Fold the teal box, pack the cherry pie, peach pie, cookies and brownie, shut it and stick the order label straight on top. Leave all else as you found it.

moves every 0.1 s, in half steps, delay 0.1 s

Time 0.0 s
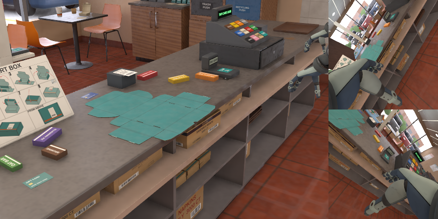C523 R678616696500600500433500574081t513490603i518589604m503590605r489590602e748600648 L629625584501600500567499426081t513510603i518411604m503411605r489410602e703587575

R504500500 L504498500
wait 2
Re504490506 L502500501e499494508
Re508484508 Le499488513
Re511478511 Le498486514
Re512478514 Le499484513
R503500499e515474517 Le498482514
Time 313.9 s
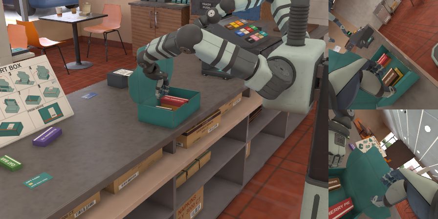C523 R515601669469595502405469508044t513511605i517567606m504568605r489568602e620546685 L496641623500600500451500413044t513489605i518432605m503432605r489431602e520565548

Re484550539
R502498501502500501500
hold
hold
hold
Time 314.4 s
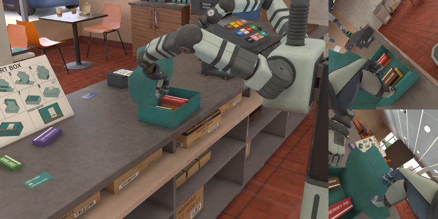C523 R515601669469595503405469508044t513511605i517567606m504568605r489568602e618555693 L496641623501600500451500413044t513489605i518432605m503432605r489431602e520565548

hold
R467474486499516497500t500502500i500498500m500498500r500498500 L502512501t500497500i500503500m500503500r500503500
R433448474497534492500t500506499i500496499 L502524501t500495500i500505500m500505500r500505500
R413434463498540490500t500501500i500498500r500499500 L500532496i500505500m500505500r500505500
R411438464499540491500t500505500i500497500m500498500r500498500 L499534493501500503500t500495500i500506500m500505500r500505500
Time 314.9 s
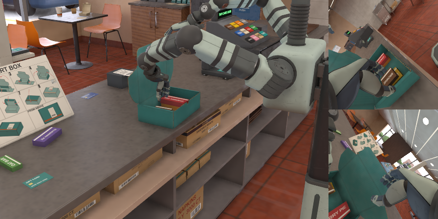C523 R507595666473596505406473522039t513514604i517565605m504566605r489567602e610550685 L497644623500600500451500413038t513486605i518435606m503435605r490435602e519566548

R410460482500528496500t500499500i500500501 L502540496t500496500i500506500m500505500r500505500
R414486503501516498500t500501500i500498500m500498500 L504548500t500495500i500506500m500505500r500505500
R438516517m500499500r500496500 L505554504t500495500m500504500r500505500
R467534516t500508499i500494499m500498499r500494500 L504558506t500495499i500503499m500501500r500503500
R491532511t500501500i500498500m500499500r500499500 L505558504t501485496i500509498m500505499
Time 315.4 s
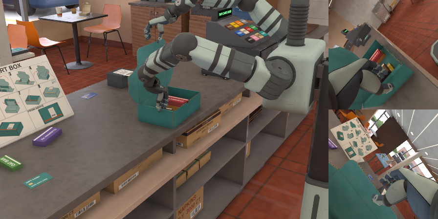C523 R486591664479597509411477538036t513515604i517563606m504564605r490564602e588551660 L496656622500600500451500413024t513480605i518443606m503442605r490442602e517571550

R503520503t500503500i500495500m500495500r500498500 L504552500500500500500t500497500i500502500m500501500e487542510
R505512498t500503500r500496500 L503532497t499502501i500498501
R503512497m500495500e492516508 L503510497t499507502i500495501
R504514500t500502500i500498500m500499500
R506514502t501512497i500492498m500496499r500494500 Lt500498500i500503500m500502500r500502500
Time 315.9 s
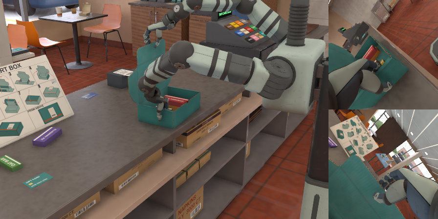C523 R485596664478597510411476538024t513521604i517557605m504559605r490558602e586554662 L496666622500600500451500413021t512477605i518444605m503444605r490443602e515578552

Rt500501500i500497500m500498500r500498500 Lt500493500i500505500m500505500r500505500
Rt500502500i500496500m500496500r500495500 Li500505500r500505500
Rt499499502i500498501m500496501r500495500 Lt500494500i500506500m500505500r500505500
Ri500496500m500496500 Lt500494500i500506500m500505500r500505500
Rt500503501i500495500m500495500r500495500 Lt500494500i500506500m500505500r500505500
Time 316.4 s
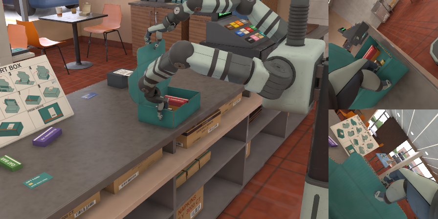C523 R485598665478597510411476538015t513525604i517551605m504554605r490552602e586555663 L496666623500600500451500413009t513471605i518450606m503449605r490449602e515578552

Rt500505500i500495500m500495500r500495500 Lt500498499i500502499m500501500r500506500
Rt500506500i500495500m500495500r500495500 Lt502483493i499509496m500503498r500506499
Rt500506500i500494500m500495500r500495500 Lt504469484i499517492m501508496r501505498
R503500499t500506500i500495500m500495500r500496500 Lt506460475i499523488m501511494r501507497
Rt500503500i500497500m500495500r500497500 Lt506462475r501508497
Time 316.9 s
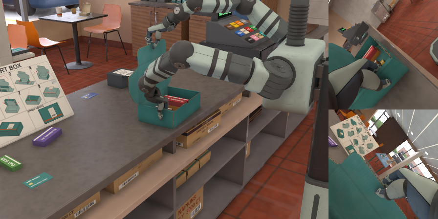C523 R485598665478597510411476538003t513531605i518545606m504547605r489544602e586555663 L496666623500600500451500413004t513469605i520453605m504452605r489452603e515578552

Rt500506498i500495498m500499499r500497500 Lt506462475r501507497
Rt502521491i499486494m500496497r500496500 Lt506462476
Rt505534480i498479489m500493495 Li499523488m500511495r501508497
Rt506539474i497475486m500490494r501493496
Rt506537475r502491495
